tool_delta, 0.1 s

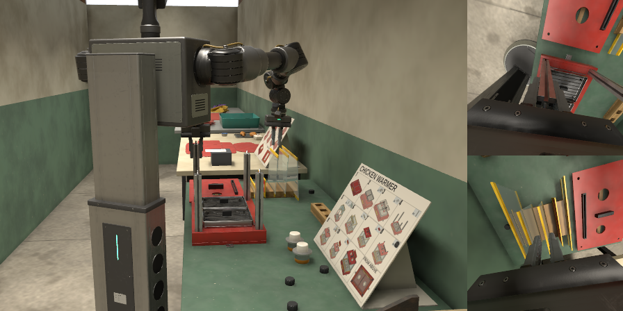R 190 323 1896, -6 100 0, -99 -6 -9, 16. L -146 333 1660, 0 100 0, 100 0 9, 24. Base. Camera 566, 0 20 98, 100 0 0

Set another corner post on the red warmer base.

R500500500 L500500506500500500476 B500500500
